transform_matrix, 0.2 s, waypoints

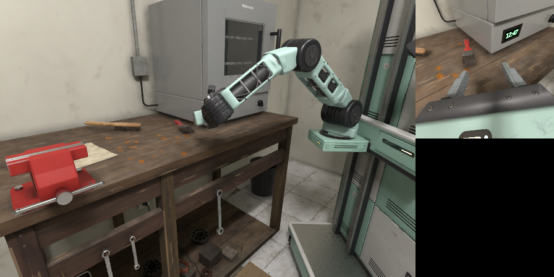R 793 -6 865, 20 -91 -37, -95 -28 16, 75. Camera 748 852 1090, 4 -94 -33, -100 -4 0
matrix: 0.249 -0.947 0.201 0.793 -0.318 -0.276 -0.907 -0.006 0.915 0.162 -0.370 0.865; gripper: 0.075

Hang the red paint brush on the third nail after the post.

matrix: 0.297 -0.945 0.135 0.833 -0.563 -0.287 -0.775 -0.056 0.772 0.154 -0.617 0.863
